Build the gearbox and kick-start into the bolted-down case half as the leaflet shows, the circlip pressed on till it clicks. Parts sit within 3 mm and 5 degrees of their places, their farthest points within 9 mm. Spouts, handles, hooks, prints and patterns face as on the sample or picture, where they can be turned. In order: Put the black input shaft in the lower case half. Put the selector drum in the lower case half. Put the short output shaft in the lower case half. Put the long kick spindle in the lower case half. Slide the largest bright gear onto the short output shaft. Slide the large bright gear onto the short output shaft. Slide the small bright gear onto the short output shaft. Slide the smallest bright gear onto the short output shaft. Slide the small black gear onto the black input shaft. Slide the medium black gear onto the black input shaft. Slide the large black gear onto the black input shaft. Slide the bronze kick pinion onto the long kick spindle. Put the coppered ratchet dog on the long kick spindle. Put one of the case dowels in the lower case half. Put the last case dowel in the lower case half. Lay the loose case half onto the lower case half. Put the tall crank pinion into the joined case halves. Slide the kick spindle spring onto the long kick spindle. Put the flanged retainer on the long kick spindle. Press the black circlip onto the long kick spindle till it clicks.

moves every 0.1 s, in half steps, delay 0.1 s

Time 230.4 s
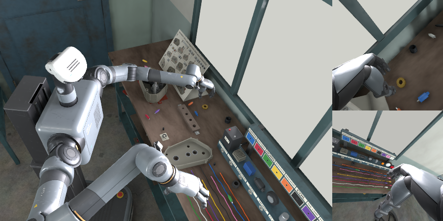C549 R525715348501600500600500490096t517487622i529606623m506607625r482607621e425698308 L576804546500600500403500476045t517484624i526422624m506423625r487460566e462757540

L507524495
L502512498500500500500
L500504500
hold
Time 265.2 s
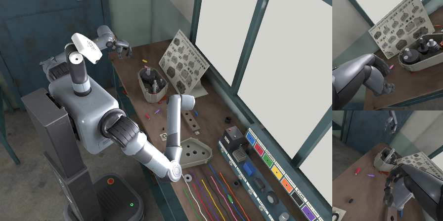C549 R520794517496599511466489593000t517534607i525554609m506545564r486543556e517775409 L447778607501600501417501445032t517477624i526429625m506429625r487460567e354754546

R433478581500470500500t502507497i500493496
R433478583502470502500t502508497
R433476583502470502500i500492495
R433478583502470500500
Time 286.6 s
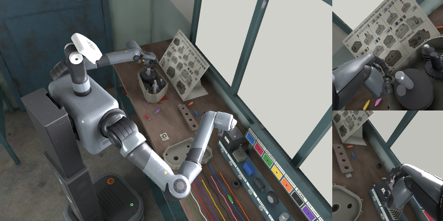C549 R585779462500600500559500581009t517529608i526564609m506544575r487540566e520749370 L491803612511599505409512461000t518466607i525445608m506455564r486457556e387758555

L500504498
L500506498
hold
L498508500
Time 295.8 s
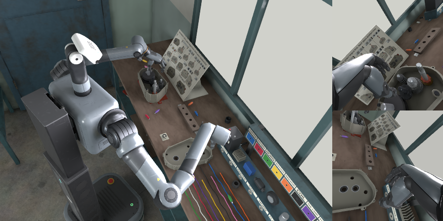C549 R572792453501600501521499598041t517516624i526573625m506574625r487540566e510751361 L500783578504600501400504494046t517485624i526423625m506423625r487460566e388752559

R463534474502468502500t500510500i499495500m500495500 L528478398500530500500t500491500i500505500m500510500
R463534474500466502500t500502499m500498499 L526486398500530500500t500491500i500505500m500505500
R467534474500466500500t501511497i499491498m500494498r500500498 L526496400498530500500t500500499m500501500
R467532476500468500500t500503500i500498500m500499500r500500501 L526510402498530500500t501491497i499509498m500506498r500500498
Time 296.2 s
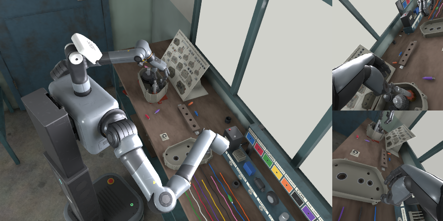C549 R563800447500600503496497600027t517524623i525567625m506567624r487540566e506752358 L506779555504600501402504517028t517476624i526431625m506431625r487460566e393754558

R467530478500472502500t501507499i500497499m500497499r500500499 L526522402498530500500t500498500i500502500m500502500r500500501
R474526481500476502500t500497501i500503501m500502501r500500501 L526528402500530500500t500493499i500503499m500503499r500500499
R480520484500480500500t500499501 L526532400500530500500t499503502i500497501m500498501r500500501
R487514490500488500500 L524532402500528500500t500499500i500501500m500501500
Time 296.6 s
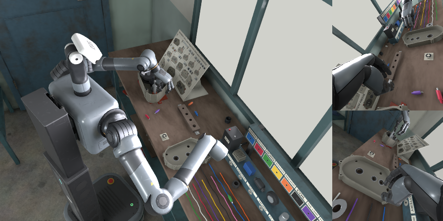C549 R557805443499600503477497597023t517527623i525566625m506566624r487540566e503753357 L512786533503600500408503540020t517472623i525435624m506434624r487460566e402758555

R491508495500492500500 L524530402500528500500t500502501i500498501m500499501
L526532402498530500500
L527532404498530500500
R500500500 L524530402500528500500m500499500
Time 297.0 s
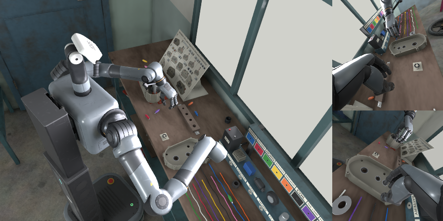C549 R556806442499600503473497596024t517527624i525567625m506567624r487540566e503753357 L518793512503600499420503559024t517474624i525433625m506434625r487460566e413761550

L524532402500528500500
L524530402500530498500
L524530402500530498500
L525530404500528500500
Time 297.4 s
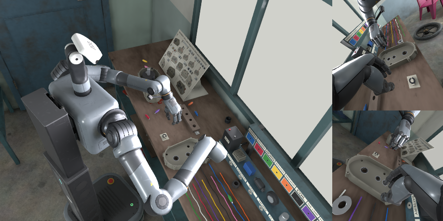C549 R556807442499600503473497596024t517527624i525567625m506567624r487540566e503753357 L523800489502600499435502576024t517474624i525433625m506433625r487460566e426763543

L525530408500526500500
L521526421498524500500
L515518440498518498500
L509512459500512498500
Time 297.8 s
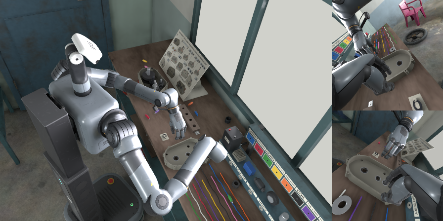C549 R556807442499600503473497596024t517527624i525567625m506567624r487540566e503753357 L528806472502600498450502586024t517474624i525433625m506433625r487460566e437763533

L505506477500506500500
L503502490500502500500
hold
L500500500
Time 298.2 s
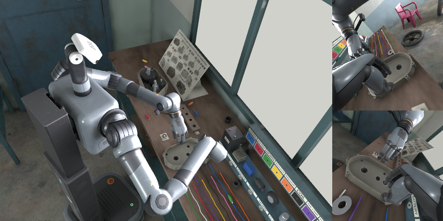C549 R556807442499600503473497596024t517527624i525567625m506567624r487540566e503753357 L529807469502600498452502588024t517474624i525433625m506433625r487460566e439762531

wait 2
R504528500500500502500 L502524502498500498500
R506552499 L506546503
R506550499 L506544503
R504534500 L502532502
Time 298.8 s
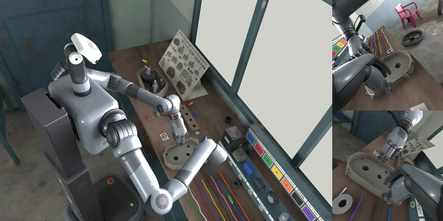C549 R557814442498600503474497596024t517527624i525567625m506567624r487540566e503756359 L530813469502600497452503588024t517474624i525433625m506433625r487460566e438764529

R500524500 L498524500
R496518500 L498520500
R498514500 L500516500
R502512500 L500512500
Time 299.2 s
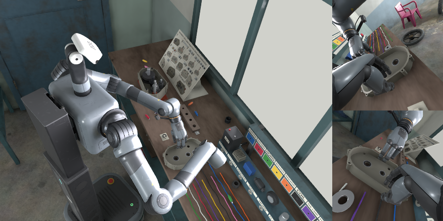C549 R557819442498600503473497596024t517527624i525567625m506567624r487540566e503758360 L530818469502600497452503588024t517474624i525433625m506433625r487460566e438766528

R502508500
hold
hold
hold
